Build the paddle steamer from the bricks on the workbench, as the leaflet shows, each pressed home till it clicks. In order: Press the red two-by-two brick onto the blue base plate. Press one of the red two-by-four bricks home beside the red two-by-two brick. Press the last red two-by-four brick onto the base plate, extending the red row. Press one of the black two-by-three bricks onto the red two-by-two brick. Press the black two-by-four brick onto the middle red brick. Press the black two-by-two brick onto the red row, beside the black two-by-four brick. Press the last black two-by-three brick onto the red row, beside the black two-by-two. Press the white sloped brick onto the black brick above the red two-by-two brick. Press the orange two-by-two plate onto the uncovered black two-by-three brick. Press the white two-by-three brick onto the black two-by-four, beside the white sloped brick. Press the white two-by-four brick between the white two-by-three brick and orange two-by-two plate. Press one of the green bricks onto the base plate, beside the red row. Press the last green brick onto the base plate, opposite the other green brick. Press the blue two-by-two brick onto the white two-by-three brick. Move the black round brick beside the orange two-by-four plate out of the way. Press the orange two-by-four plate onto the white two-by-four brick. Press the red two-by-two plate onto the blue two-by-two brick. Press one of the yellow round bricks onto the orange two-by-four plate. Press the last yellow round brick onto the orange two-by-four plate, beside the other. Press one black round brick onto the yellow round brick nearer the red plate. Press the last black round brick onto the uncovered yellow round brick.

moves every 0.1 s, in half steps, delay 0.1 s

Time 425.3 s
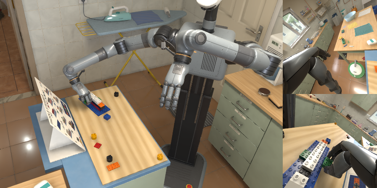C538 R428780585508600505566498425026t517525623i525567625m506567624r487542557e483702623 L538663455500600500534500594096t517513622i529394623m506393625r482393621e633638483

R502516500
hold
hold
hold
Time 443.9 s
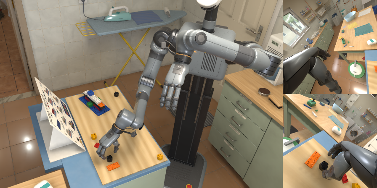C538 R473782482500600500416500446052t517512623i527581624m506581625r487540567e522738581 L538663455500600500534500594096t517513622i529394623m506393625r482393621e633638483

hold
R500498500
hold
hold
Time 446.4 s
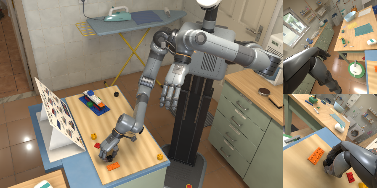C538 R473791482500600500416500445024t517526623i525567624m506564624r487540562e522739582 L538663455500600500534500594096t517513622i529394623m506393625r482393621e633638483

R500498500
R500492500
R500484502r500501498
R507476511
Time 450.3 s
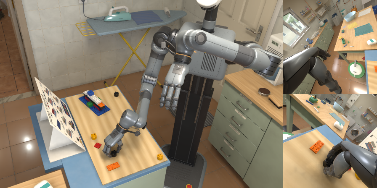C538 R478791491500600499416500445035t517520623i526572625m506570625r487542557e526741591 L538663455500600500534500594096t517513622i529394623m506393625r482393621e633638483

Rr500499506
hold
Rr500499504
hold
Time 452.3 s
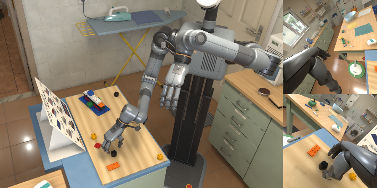C538 R478781491500600499416500445053t517511624i527582625m506580624r487540567e526741591 L538663455500600500534500594096t517513622i529394623m506393625r482393621e633638483

Rt500479498i502517499m500473459
Ri501511498m500487467
Rm500498485
Rm500499494
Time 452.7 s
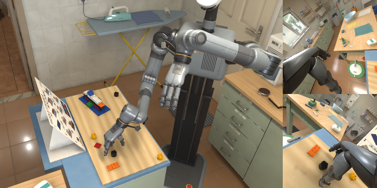C538 R478781491500600499416500445069t517489622i529603624m506545582r487540567e526741591 L538663455500600500534500594096t517513622i529394623m506393625r482393621e633638483

Rm500499497
Rt500503501i500498501
R500500498500498500500t500512502i499490501m500500499
R501500496500492500500t500516500i498485500
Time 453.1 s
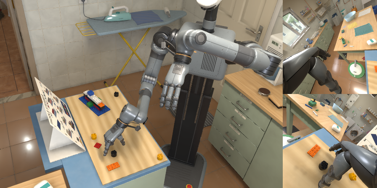C538 R478781491500600499416500445070t517488622i529605624m506544575r487540567e526741591 L538663455500600500534500594096t517513622i529394623m506393625r482393621e633638483

R500500492500482500500t500515497i499488499
R501498485500472500500t500511492i499490493
R500498482500466500500t500512486i499489486
R500500482500464500500t500510487i499489486
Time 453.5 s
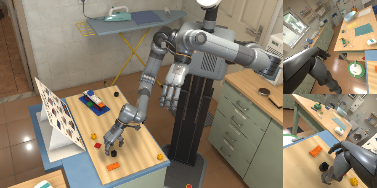C538 R478781489500600499424500435043t517506620i527588623m506544575r487540567e523740591 L538663455500600500534500594096t517513622i529394623m506393625r482393621e633638483

R500500482500464500500t500504498i500499500
R500500482498464500500t501509498i500492499m500500497r500500498
R500500482498464500500t500500499i500499498m500500499r500501500
R500500482500464500500t501506497i500492495m500500499r500500499
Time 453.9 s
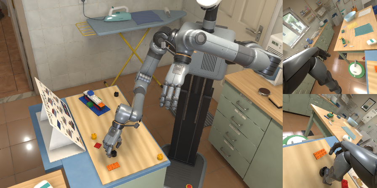C538 R478781485500600499444499417029t517516612i527579615m506544574r487540566e516738592 L538663455500600500534500594096t517513622i529394623m506393625r482393621e633638483

R500500482500464500500t500511497i499489495m500500497r500500497
R500500482500464498500t500498499i500502499m500500501r500500501
R500498482500464498500i501505499m500500502
R500500482500464500500
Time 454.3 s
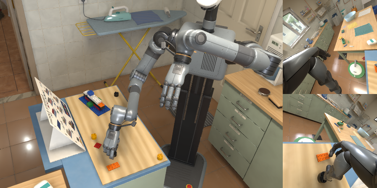C538 R478782481500600499468499405015t518524608i526568609m506544572r487540564e508734590 L538663455500600500534500594096t517513622i529394623m506393625r482393621e633638483

R502500481500462500500
R502500481500462500500
R500500482500464500500
R500500484500464500500
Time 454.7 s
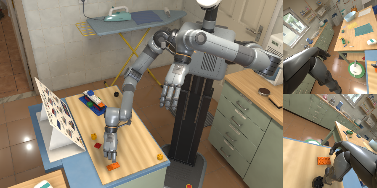C538 R478781476500600500496500400027t517516608i527576609m506544575r487540567e501729587 L538663455500600500534500594096t517513622i529394623m506393625r482393621e633638483

R500500482500464500500
R500502482500466500500
R501508485500472500500
R500518492500480498500
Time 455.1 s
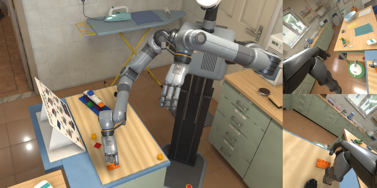C538 R478782472500600500522500402027t517516608i527576609m506544575r487540567e495724580 L538663455500600500534500594096t517513622i529394623m506393625r482393621e633638483

R501522496500488498500
R502516498
R500510500
hold
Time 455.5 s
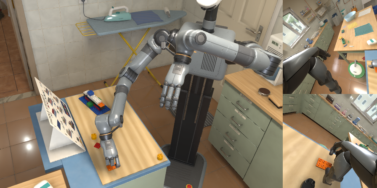C538 R479786471501600500532500405027t517516608i527576609m506544575r487540567e495723576 L538663455500600500534500594096t517513622i529394623m506393625r482393621e633638483

hold
hold
hold
R500510500
R500522500
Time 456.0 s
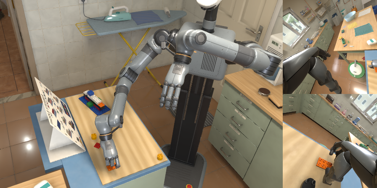C538 R478786471501600500532499405027t517516608i527576609m506544575r487540567e495723576 L538663455500600500534500594096t517513622i529394623m506393625r482393621e633638483

R500534498500502500500
R499540496
R500532498
R500520500
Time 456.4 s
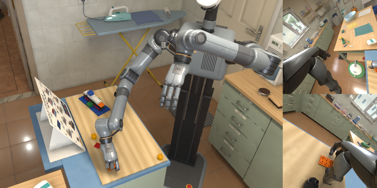C538 R478793470501600500531499405027t517516608i527576609m506544575r487540567e497724574 L538663455500600500534500594096t517513622i529394623m506393625r482393621e633638483

hold
hold
R500502502
hold
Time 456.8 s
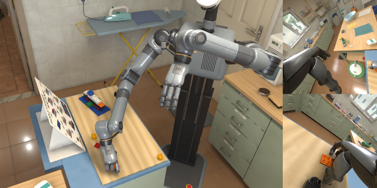C538 R478795470500600500531499405027t517516608i527576609m506544575r487540567e498724573 L538663455500600500534500594096t517513622i529394623m506393625r482393621e633638483

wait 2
R500500500t500505500i500495500
R500498500
Rt500505500
Rt500503500i500495500
Ri500495500
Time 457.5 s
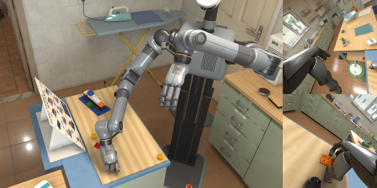C538 R478795471500600500531500405021t517521608i526571609m506544575r487540567e497724573 L538663455500600500534500594096t517513622i529394623m506393625r482393621e633638483

Rt500502500i500495500
Rt500503500i500495500
Rt500502500i500501500
Rt500505498i499494497m500500499r500500499
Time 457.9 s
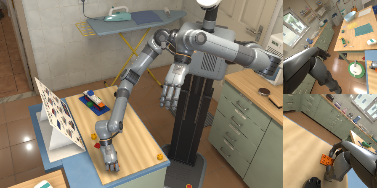C538 R478795470500600500531499405016t517523608i526566609m506544575r487540567e497724573 L538663455500600500534500594096t517513622i529394623m506393625r482393621e633638483

Rm500500497r500500497
Rt500503499i499495499
Rm500500497
Rt501503499i500494498r500500498
hold
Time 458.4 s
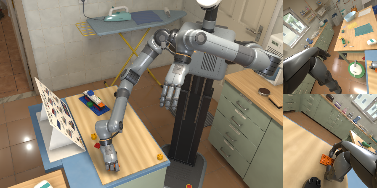C538 R478795470500600500531499405015t517524608i526566609m506544572r487541564e497724573 L538663455500600500534500594096t517513622i529394623m506393625r482393621e633638483

hold
R500494500
R500484502t501505498i500493497m500500499
R498466511500504500500t500506498i499492497
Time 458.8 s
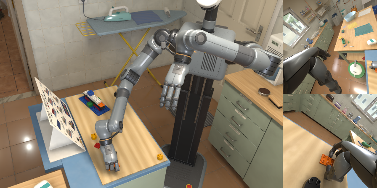C538 R478794471500600500531500405014t517524608i526566609m506544571r487541563e497724573 L538663455500600500534500594096t517513622i529394623m506393625r482393621e633638483

R493452524500508500500t500507498i499491497r500501499
R485436544500514500500t501508497i499491496m500500499
R479430564500520500500
R475438583500526500500t501509496i499490495m500500499r500500499
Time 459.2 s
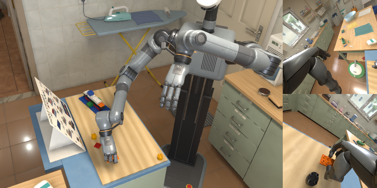C538 R476783477500600499523499403014t517524608i526566609m506544570r487541562e495724582 L538663455500600500534500594096t517513622i529394623m506393625r482393621e633638483

R474452594500530498500
R472470596502530498500t502511496i499489495m500500499r500500499
R470486597502532498500
R470496597502532500500t502512495i499487494m500500498r500500499
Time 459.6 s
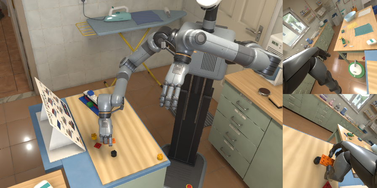C538 R470773497500600499502499400014t517524608i526566609m506544569r487541561e494724604 L538663456500600500534500594096t517513622i529394623m506393625r482393621e633638483

R470500597502532500500
R470502597500530500500
R470502597500530500500t502514494i499486493r500500499
R472500596502532500500
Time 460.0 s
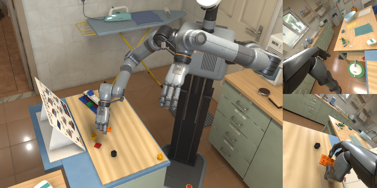C538 R464773518500600499479499402014t517524608i526565609m506544567r487541560e501722623 L538663455500600500534500594096t517513622i529394623m506393625r482393621e633638483

R472500596502532498500t502515494i499485492m500500499r500501499
R470502597500532500500
R470502597500530500500t503516493i499484491r500501499
R472500596502530500500
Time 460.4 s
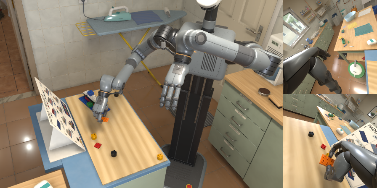C538 R458773539501600499456499410014t517524609i526565609m506544566r487542559e511720637 L538663455500600500534500594096t517513622i529394623m506393625r482393621e633638483

R472502596502532500500t503518492i499483490m500501499r500500499
R472502594500532500500
R470502595500530500500t503519492i499482490m500500498r500500499
R470500597500530500500
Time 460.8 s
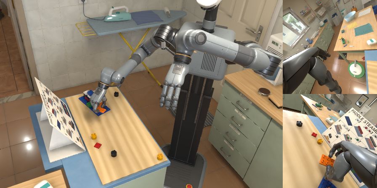C538 R452773560501600498437499423015t517524609i526565609m506545565r487542558e523717647 L538663455500600500534500594096t517513622i529394623m506393625r482393621e633638483

R472500594502530500500t503520491i498481489m500500499
R474500588502528500500
R478500577500526500500
R483502561500520500500
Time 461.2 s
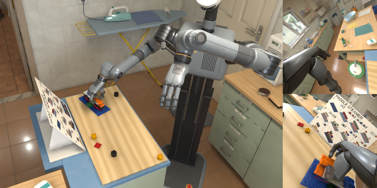C538 R446773580501600498422500438014t517524609i526565609m506545564r486542557e532714652 L538663455500600500534500594096t517513622i529394623m506393625r482393621e633638483

R486502546502516500500
R490504529500510500500
R495506515500506500500
R499508506
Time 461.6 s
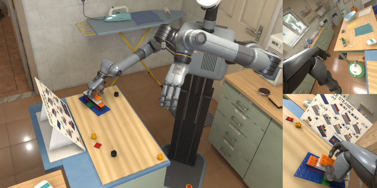C538 R443774589501600498416499446014t517524609i526565609m506545564r486542557e536713653 L538663455500600500534500594096t517513622i529394623m506393625r482393621e633638483

R500508502
R500506500
hold
hold
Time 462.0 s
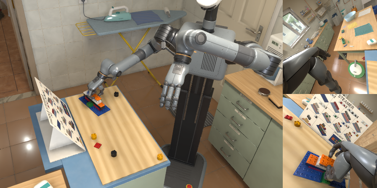C538 R443775589501600498415500447014t517524609i526565609m506545564r486542557e536714653 L538663455500600500534500594096t517513622i529394623m506393625r482393621e633638483

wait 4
R502502498504500499500
R502504498505500497500
R502504498505500497500
R502504500505500497500
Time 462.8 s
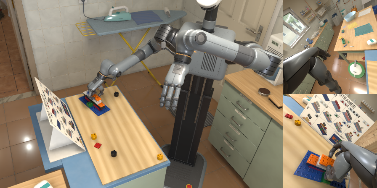C538 R443776589502600501415502447014t517524609i526565609m506545564r486542557e536714653 L538663455500600500534500594096t517513622i529394623m506393625r482393621e633638483

R502504500
R502504500
R500504500
R498504500
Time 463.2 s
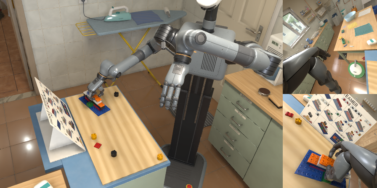C538 R443777589503600502415504447014t517524609i526565609m506545564r486542557e535714652 L538663455500600500534500594096t517513622i529394623m506393625r482393621e633638483

R500506500
R500508500
R500512500
R500516500
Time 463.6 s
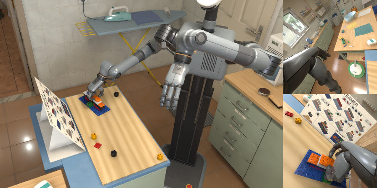C538 R443777589503600502415504447014t517524609i526565609m506545564r486542557e534715652 L538662456500600500534500594096t517513622i529394623m506393625r482393621e633638483

R500522500
R500526500
R500530500
R500530500
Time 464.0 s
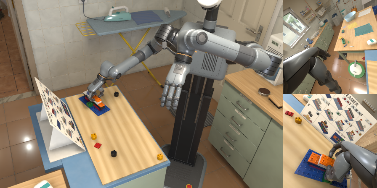C538 R443778589502600502415503447015t516524608i526566609m506545564r486542557e534715651 L539662456500600500534500594096t517513622i529394623m506393625r482393621e633638483

R498534500
R498538500
R498538500
hold
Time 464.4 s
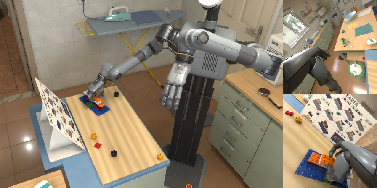C538 R443779589502600502415502447015t516525606i526566609m506545564r486542557e534716651 L540662456499600500535500594096t517513622i529394623m506393625r482393621e633638483

Rt503519494m500500499r500501499
hold
Rt503515496i499485493r500500499
R498528500t501505499i500494498m500500501r500499500
R498520500t500499500i500500501m500500501r500499501
R496510501t500498500i500501500
R496500501t500497500i500502500
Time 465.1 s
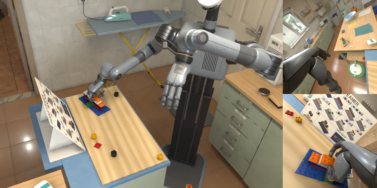C538 R444779589503600502415503447015t515525606i526567608m506545564r486542557e535716651 L539662456500600500534500594096t517513622i529394623m506393625r482393621e633638483

R498492498t500497501i500503500
R500488500t501494501i501507500m500500502r500500501
R502484500t502492501i501507500m500499505r500499505
R502480500t502495501m500500506r500498506
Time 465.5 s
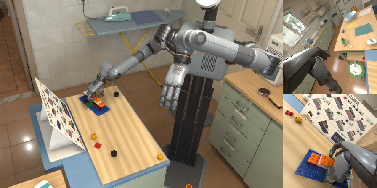C538 R443778588503600502415504447021t515521606i526571609m506545564r487542558e534715652 L538663455500600500534500594096t517513622i529394623m506393625r482393621e633638483

R500476500t501499501m500500506r500498506
R499474494m500500506r500499505
R503482477500496500500
R506494454500492500500
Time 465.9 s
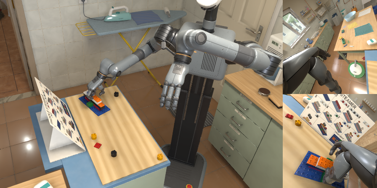C538 R443773588503600502415504447027t517517608i527576609m506544572r487540565e534714653 L538662455500600500534500594096t517513622i529394623m506393625r482393621e633638483

R511498428498490500500m500500501
R513500409498486500500
R512500399498484502500
R513500395498484502500
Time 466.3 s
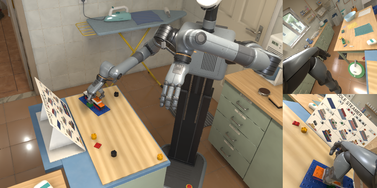C538 R445772574503600502419503441027t517517608i527576609m506544574r487540566e529717649 L538662456500600500534500594096t517513622i529394623m506393625r482393621e633638483

R515500394498484502500
R515500394498484500500
R513500395498484500500
R513498395498484502500
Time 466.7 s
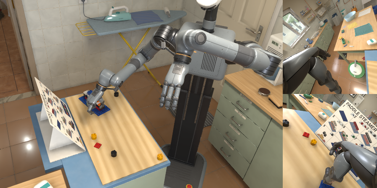C538 R448773551502600501427502432027t517517608i527576609m506544575r487540566e520724638 L538663455500600500534500594096t517513622i529394623m506393625r482393621e633638483

R516498396498486502500
R515500394498486500500
R514508398498484500500
R513516403498484500500
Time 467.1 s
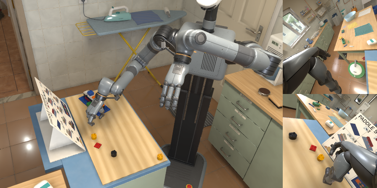C538 R451773528501600501435501424027t517517608i527576609m506544575r487540566e512729624 L538663455500600500534500594096t517513622i529394623m506393625r482393621e633638483

R512532417498488500500
R510546432498490502500
R508548453498492502500
R506540470498496500500
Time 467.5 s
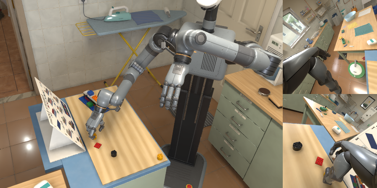C538 R453779510500600500443500418027t517517608i527576609m506544575r487540566e507732610 L538663455500600500534500594096t517513622i529394623m506393625r482393621e633638483

R503530487
R501518496
hold
R500502502
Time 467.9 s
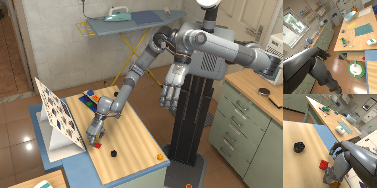C538 R454786506500600500444500417027t517517608i527576609m506544575r487540566e508733606 L538663455500600500534500594096t517513622i529394623m506393625r482393621e633638483

hold
hold
R500500500
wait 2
R500510500
R500522500
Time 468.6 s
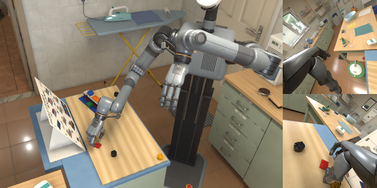C538 R454786506500600500444500417027t517517608i527576609m506544575r487540566e508733606 L538663455500600500534500594096t517513622i529394623m506393625r482393621e633638483

R500534500
R500540500
R502534500
R502520500
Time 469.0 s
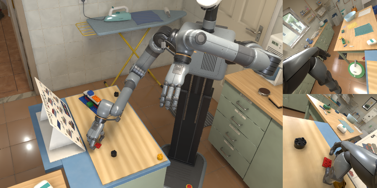C538 R454793506500600500444500417027t517517608i527576609m506544575r487540566e509734604 L538663455500600500534500594096t517513622i529394623m506393625r482393621e633638483

R500508500
hold
R500502500500502500500t500499500i500501501
hold
